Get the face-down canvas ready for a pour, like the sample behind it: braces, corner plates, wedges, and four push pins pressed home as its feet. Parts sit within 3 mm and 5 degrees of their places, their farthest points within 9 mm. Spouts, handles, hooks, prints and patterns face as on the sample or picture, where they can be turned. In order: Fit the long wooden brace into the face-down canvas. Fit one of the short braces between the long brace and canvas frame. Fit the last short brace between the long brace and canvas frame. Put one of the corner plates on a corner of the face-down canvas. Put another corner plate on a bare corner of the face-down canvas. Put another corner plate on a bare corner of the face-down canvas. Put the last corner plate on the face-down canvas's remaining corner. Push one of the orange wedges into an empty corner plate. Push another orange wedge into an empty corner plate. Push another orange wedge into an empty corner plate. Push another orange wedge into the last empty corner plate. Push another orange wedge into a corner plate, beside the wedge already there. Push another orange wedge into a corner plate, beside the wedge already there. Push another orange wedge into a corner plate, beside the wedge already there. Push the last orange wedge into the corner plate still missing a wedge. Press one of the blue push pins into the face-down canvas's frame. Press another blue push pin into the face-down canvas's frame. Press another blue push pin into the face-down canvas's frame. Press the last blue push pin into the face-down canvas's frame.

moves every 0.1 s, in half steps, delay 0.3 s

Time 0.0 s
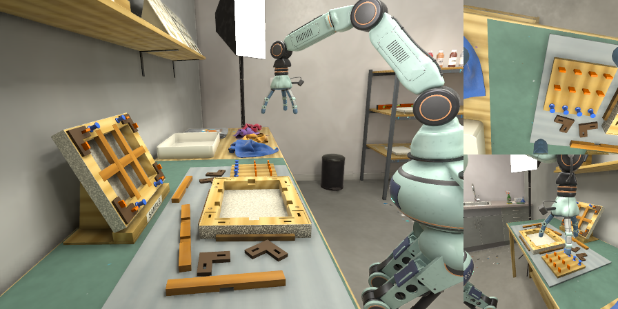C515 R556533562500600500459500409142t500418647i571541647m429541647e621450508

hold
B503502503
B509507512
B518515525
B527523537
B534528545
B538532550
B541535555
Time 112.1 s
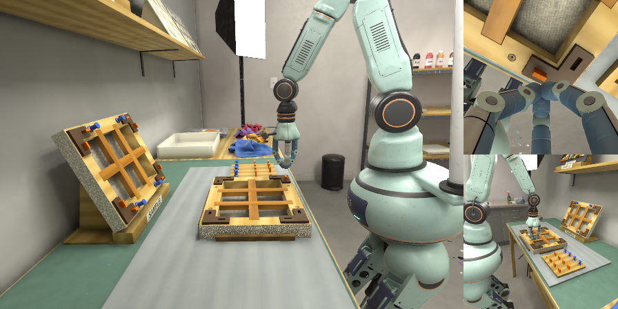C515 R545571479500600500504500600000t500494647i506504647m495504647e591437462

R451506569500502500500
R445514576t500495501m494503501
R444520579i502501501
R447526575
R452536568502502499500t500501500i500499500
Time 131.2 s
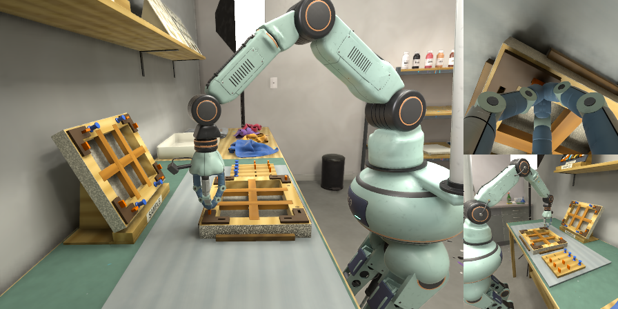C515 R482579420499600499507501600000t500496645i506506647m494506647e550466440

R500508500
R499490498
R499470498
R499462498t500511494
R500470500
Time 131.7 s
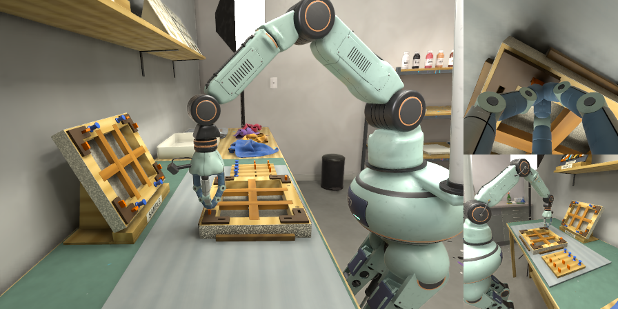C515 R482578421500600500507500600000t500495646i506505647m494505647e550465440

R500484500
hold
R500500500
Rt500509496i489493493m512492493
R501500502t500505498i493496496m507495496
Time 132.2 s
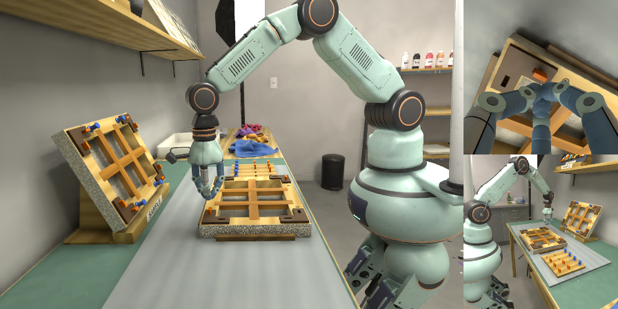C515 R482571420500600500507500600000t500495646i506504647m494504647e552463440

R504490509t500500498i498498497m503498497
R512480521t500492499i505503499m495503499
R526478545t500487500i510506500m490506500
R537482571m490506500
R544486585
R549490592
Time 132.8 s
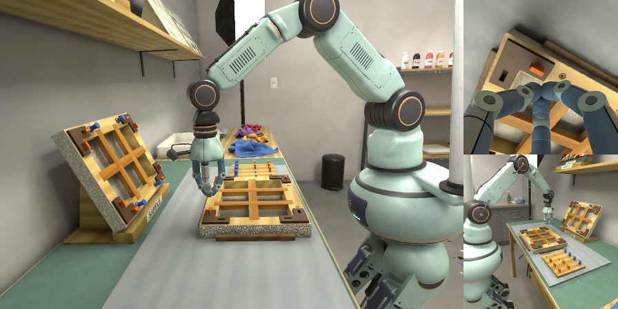C515 R483569422500600500506500600002t500492646i508505646m493505647e554461442

R551494591i501500500m499500500
R551498591m500499500
R549500592
R549502592
R550504594
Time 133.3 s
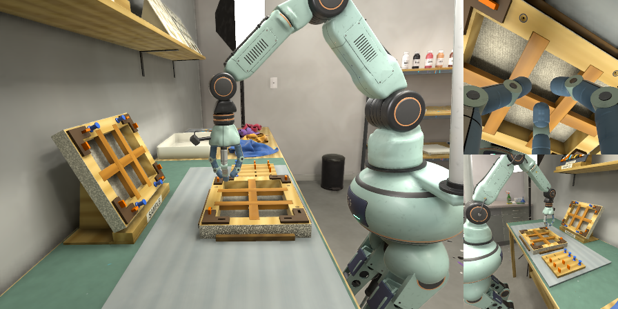C515 R497566448500600500507500600023t500481647i517510647m483510647e566449454

R549506592
R550508594502498499500
R552508593
R552510593
R549512592
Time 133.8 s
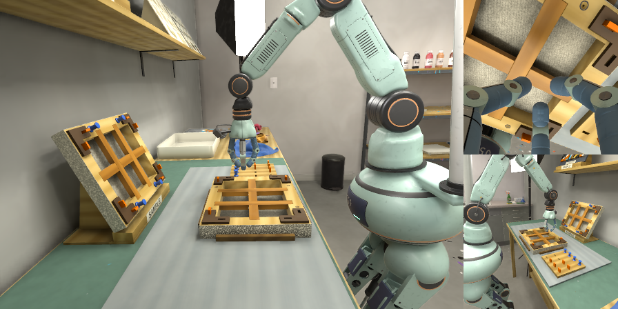C515 R509567471500600500507500600023t500481647i517510647m483510647e572445461

R549514592
R549516592
R548520590500500500500
R548526588
R545532583
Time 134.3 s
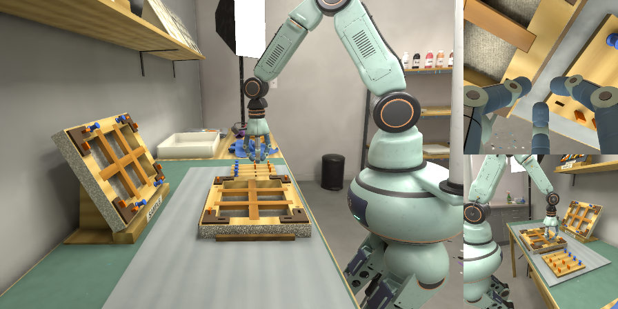C515 R523570496500600500506500600023t500481647i517510647m483509647e577444470

R538540573
R525546544
R511548519
R503540505
R500530500
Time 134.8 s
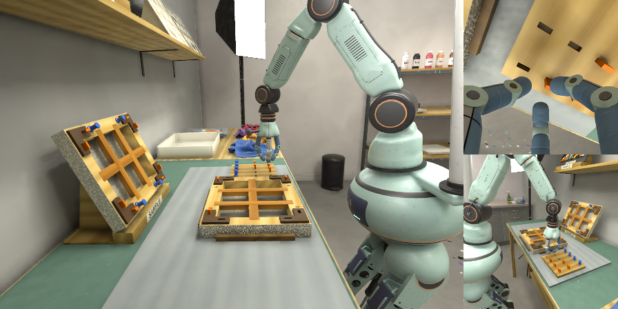C515 R536577519499600499506501600023t500481647i517510647m483509647e576447483

R499518498
hold
hold
hold
Rt500508500i492495500m508495500
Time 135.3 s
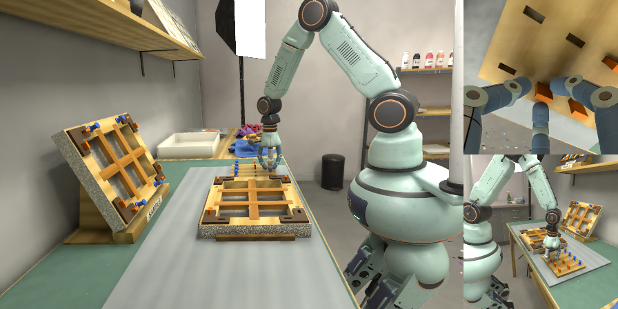C515 R537587522500600500506500600023t500481647i517510647m483509647e571452488

hold
hold
hold
Ri498499499m503499500
Rt500501499i496498498m504499499
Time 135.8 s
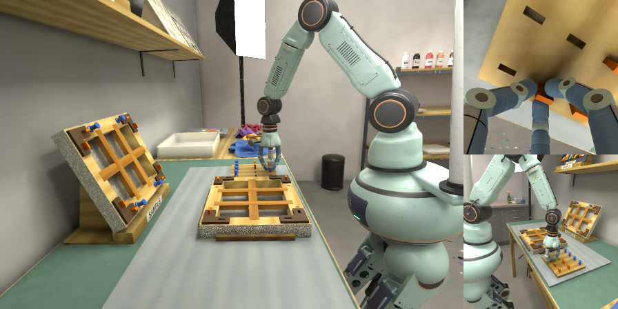C515 R537587522500600500506500600008t500488647i510506647m490505647e571452488

Ri495498498m505499499
Ri494497497m506499498
Ri493497497m506499497
Rt500502499i493497496m507499496
hold
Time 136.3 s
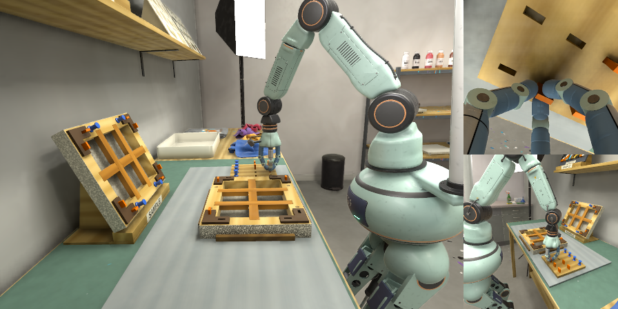C515 R537587522500600500506500600006t500488647i509505647m491505648e571452488

hold
R500484500
R499466498
R501454484
R503452463
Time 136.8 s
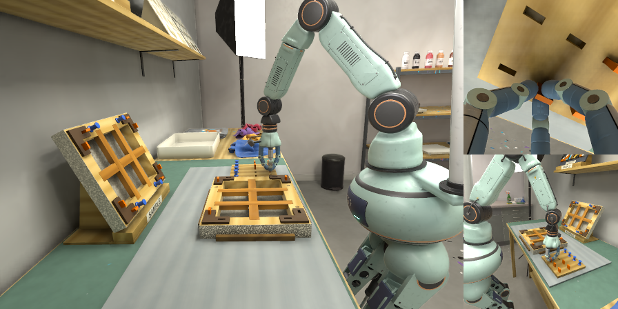C515 R537587522500600500506500600006t500488646i509505647m491505647e571452488

R503458435
R503464411
R504472399
R505478396
R504482395
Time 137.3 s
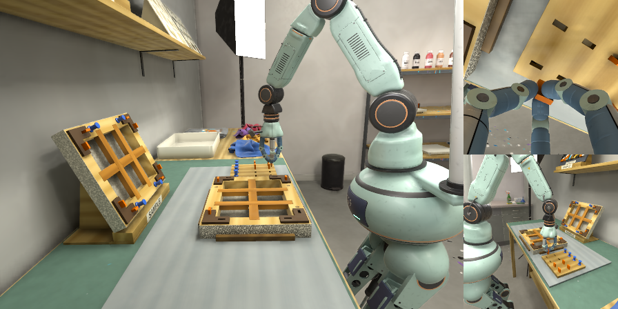C515 R537575511499600500506500600006t500488646i509505647m491505647e578445479

R504486395
R504490395
R504492395
R504494395
R505496392
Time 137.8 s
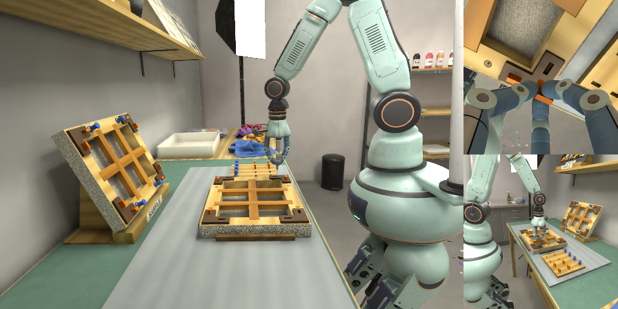C515 R539569479499600501506499600006t500488646i509505647m491505647e589438462

R505498392499500498500
R504498395
R503502393
R503504393
R503508393
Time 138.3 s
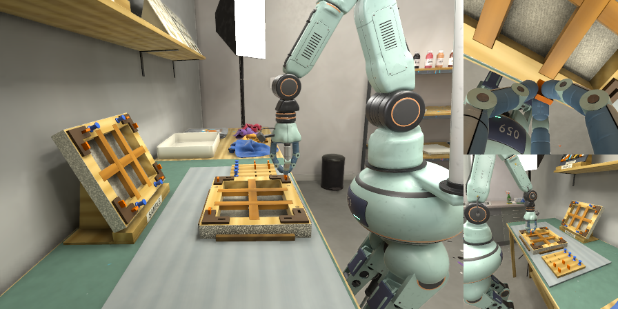C515 R540568451500600501506499600006t500488646i509505647m491505647e592436455

R504510395
R503516408
R501522422
R499526450
R500526476
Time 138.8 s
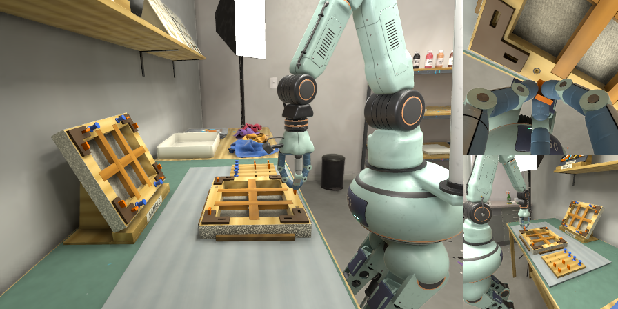C515 R541570425500600501506499600006t500488646i509505647m491505647e589438448

R501516493498500501500
hold
hold
hold
R500506500500502500500
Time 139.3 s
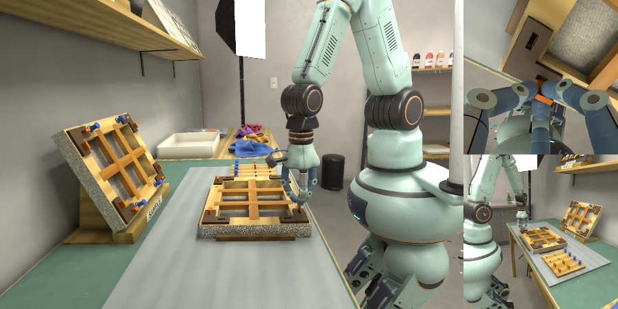C515 R541575415500600500506500600006t500488646i509505647m491505647e583441442

R501510502498504501500
R501512502
R501512502
R500512500
R499510498
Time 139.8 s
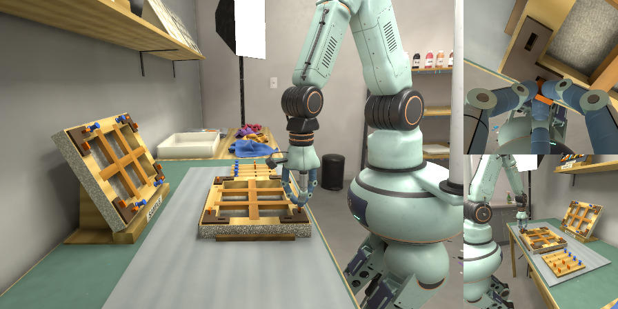C515 R541577416499600499507501600006t500488646i509505647m491505647e582441442

R500510500
R500510500
R500506500
Rt500500501i500501500m500501500
Ri499501501m500501501
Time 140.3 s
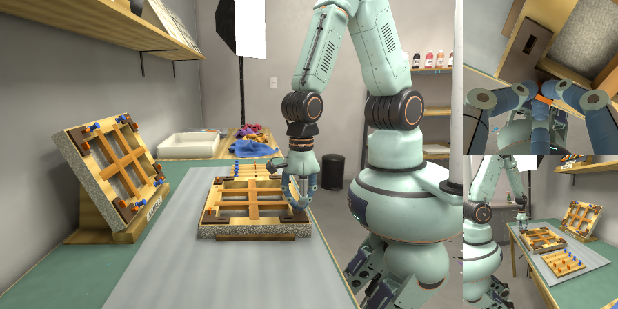C515 R542580416500600499507501600005t500488646i509504646m491505646e579443441

Ri498502501m501501501
Ri498501500
Ri499500499m501500499
R500498500t500499500i501500499m499500499
R500488500t500496500i503501499m497501499
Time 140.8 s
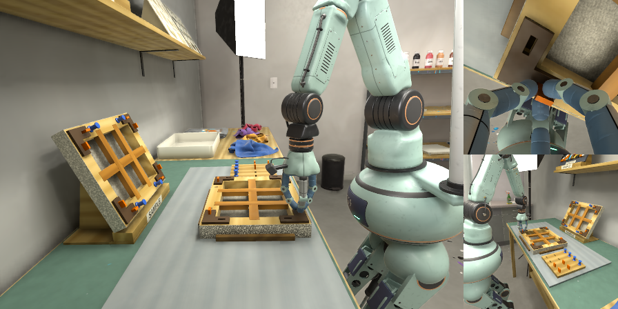C515 R542580416500600499507501600007t500488647i510506648m490506648e579443440

R500478500502500499500
R500474500t500498500
R500476500t500500499i501501500m499501500
R500484500t500501499
hold
hold
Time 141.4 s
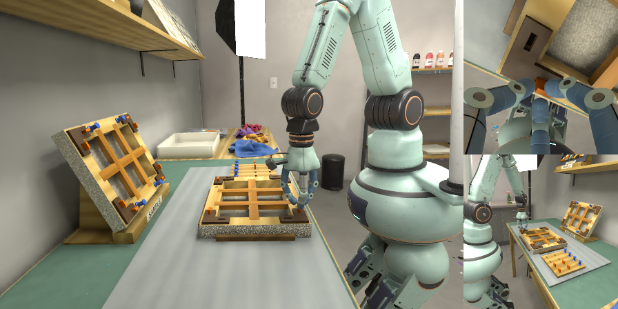C515 R542576416500600500507500600013t500484647i512506646m488506647e582441442

hold
R501502502t500505500i496498500m505498500
R500504504
R500504504t500505500i496498500m505497500
R500504504t500505500i496498500m505497500
R500504504t500505500i496498500m505497500
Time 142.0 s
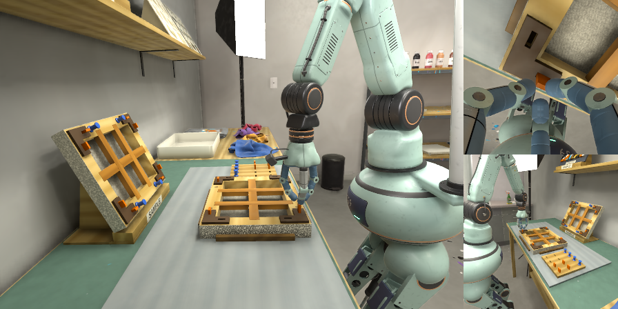C515 R542574416500600500507500600009t500488647i511506647m489506647e583441443

R502506504t500505500i495498500
R501512502t500503498i496498498m505497497
R501518502t500505498i494496497m507495496
R501526502t500508496i489493494m512492493
R501532502t500512494i485491490m516490489
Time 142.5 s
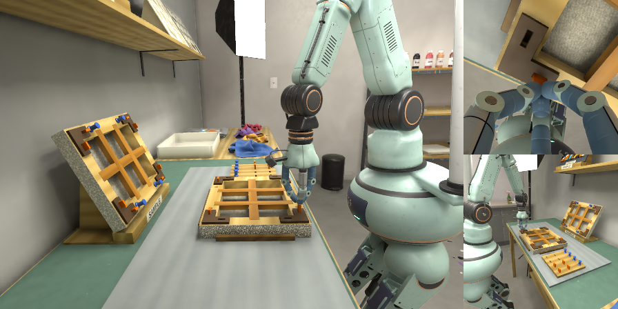C515 R542576417500600500507500600000t500493648i507505648m493504648e583441443

R501536502i484490490m517490489
R501534502
R500534504
hold
hold
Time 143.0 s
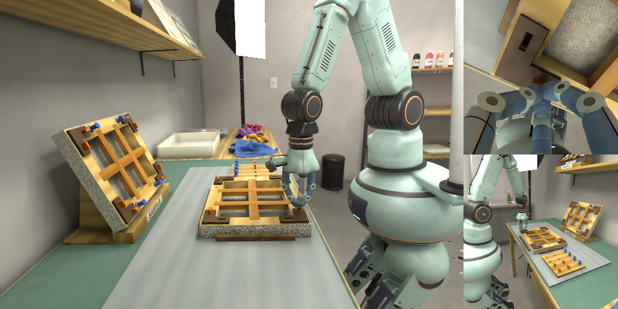C515 R542579417499600500507501600000t500496645i506505647m494505648e580442441

R500532500
R500522500
R500510500
R500490500
R500470500
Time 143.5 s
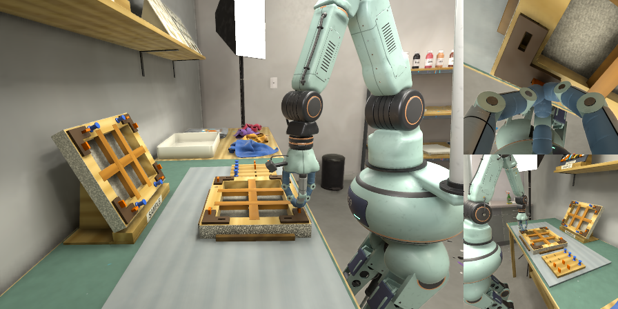C515 R542579417499600500507501600000t500496645i506506647m494506648e580442441

R500462500m516489489
R500470500
R499486498
R499496498i485491490
hold
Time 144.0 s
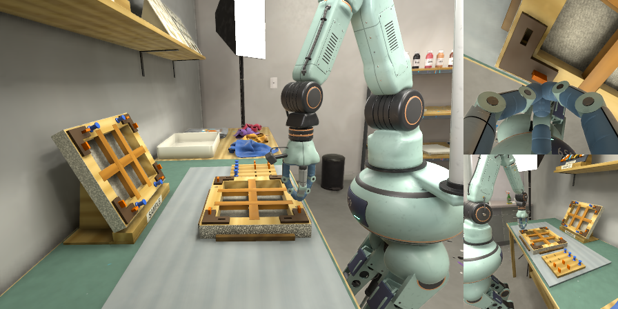C515 R542573417500600500507500600000t500495646i506504647m494504648e584440443

hold
R501490511t500509495i487492491m514491491
R499480527t500499497i497498495m504497495
R498478554t500489500i507504499m493504499
R497480579t500486500i511506500m489507499
R496486597t500489501i509506501m490506501
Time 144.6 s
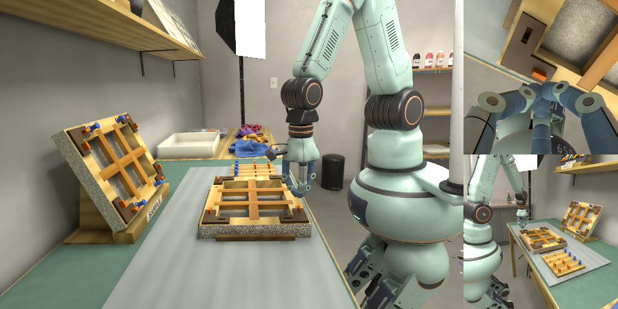C515 R542571418500600500507500600000t500495646i506504647m494504648e586439445

R497492603
R496494605t500499500
R497498607i501500500
R497500607502498499500t500501500m500499500
R495502608
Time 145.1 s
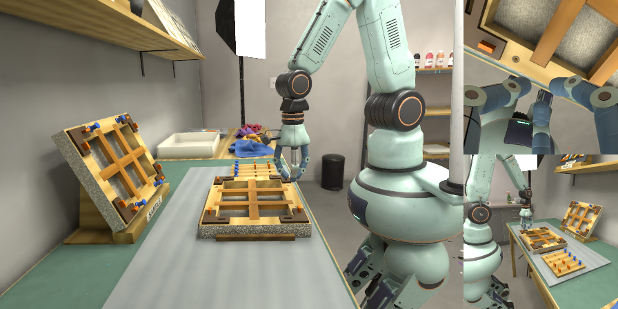C515 R541566442500600499507501600023t500480646i516510646m484510647e594436454

R494504606
R495506608
R495508608
R496510610
R496512605
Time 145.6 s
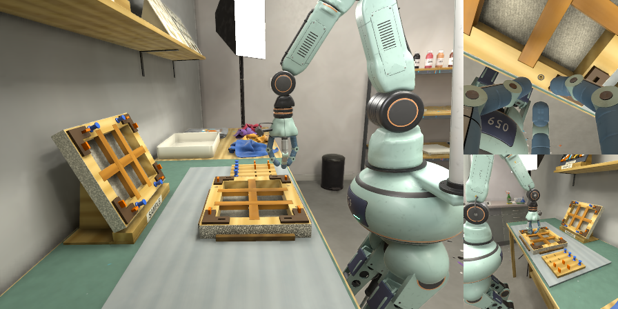C515 R540566468500600499507501600023t500481646i517510646m484509647e593436459

R497514607
R495516608
R494518606500498500500
R495522604
R495526604
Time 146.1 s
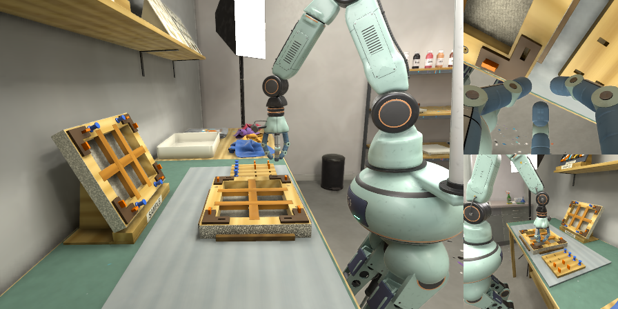C515 R539569501500600500507500600022t500481646i517510646m484509647e584441472

R496532597503500501500
R499540582
R498546552
R498548523
R499542507
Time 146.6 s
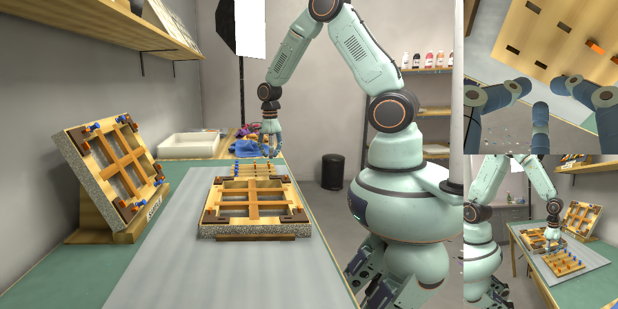C515 R538576528500600499506501600022t500481646i517510646m484509647e576449488

R500532500
R499518498
hold
R500500500
hold
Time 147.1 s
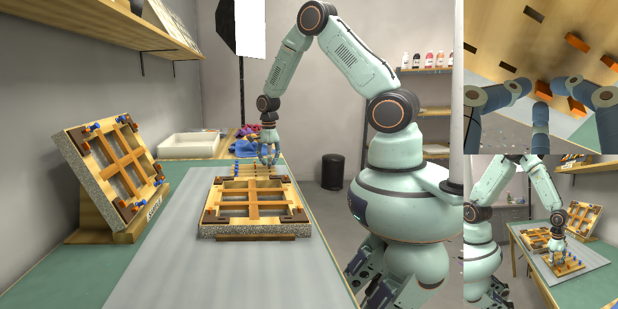C515 R538586533500600500506500600022t500481646i517510646m484509647e572455494

Rt500507500i492495500m508496500
hold
Ri493496500
hold
Ri497499499m502499499
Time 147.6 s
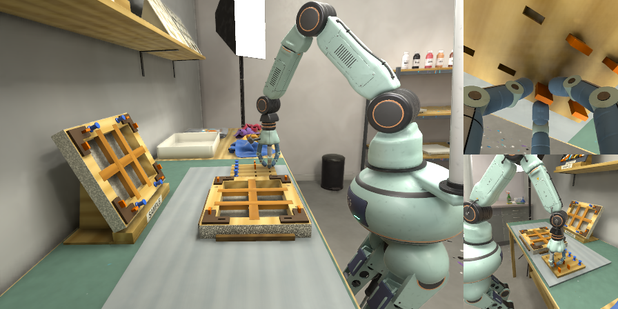C515 R538587533500600500506500600015t500485646i514508647m487508647e572455494

Rt500501501i496498499m503498499
Rt500502501i495498498m504497498
Rt500503500i494498498m506497497
Rt500503499i494498497
Rt500503498i493498497m507497496
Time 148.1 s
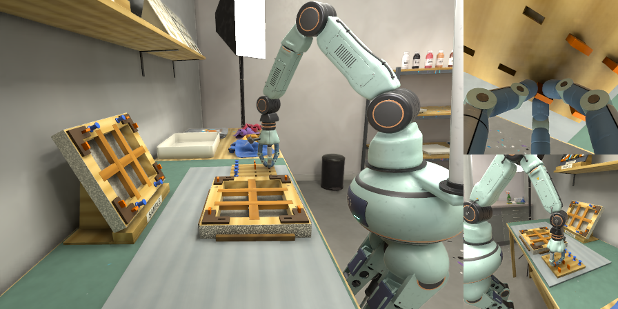C515 R538587533500600500506500600007t500488647i509505647m490505647e572455494

hold
hold
hold
R500484500
R501468497500498500500
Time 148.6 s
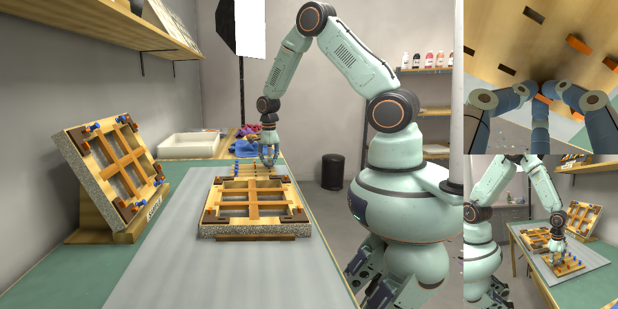C515 R538587533500600500506500600006t500488647i509505647m491505647e572455494

R500458485500494500500
R500454467500488500500
R498456439500478500500
R498462415500470500500
R497470402499466498500
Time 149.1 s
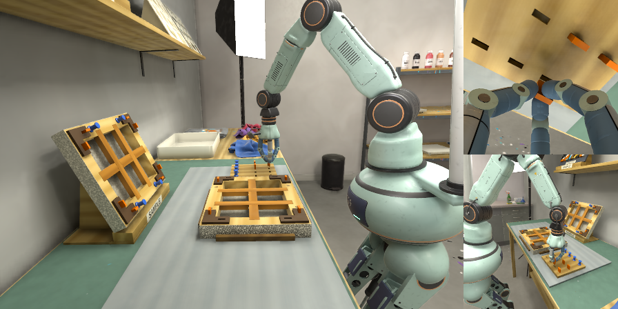C515 R537580531500600500503500600006t500488647i509505647m491505647e574452490

R496476401499464498500
R497482398500462500500
R496486396498462501500
R497488398497464499500
R497490400497464499500
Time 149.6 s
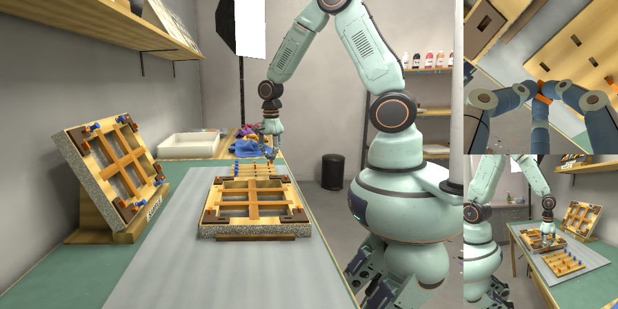C515 R537571504500600501469499595006t500488647i509505647m491505647e583441472

R496492396498462501500
R495494399498462501500
R496494396497462499500
R497496398497464499500
R497498398498464501500
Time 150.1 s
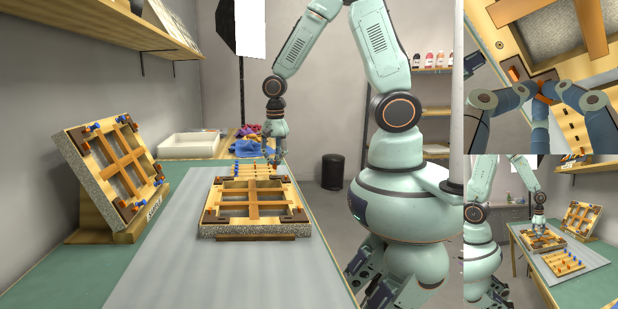C515 R536568478500600501441499580006t500488647i509505647m491505647e587438463

R496498396498462501500
R495500399497464499500
R494502397497464499500
R495506394497462499500
R496508396497462499500
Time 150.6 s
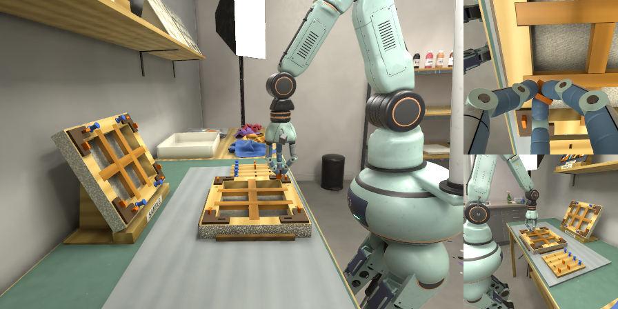C515 R535567450500600501416499555006t500488647i509505647m491505647e590437455

R494510397498464501500
R496512401498466501500
R496518411499468498500
R496522429499474498500
R497526455498484501500
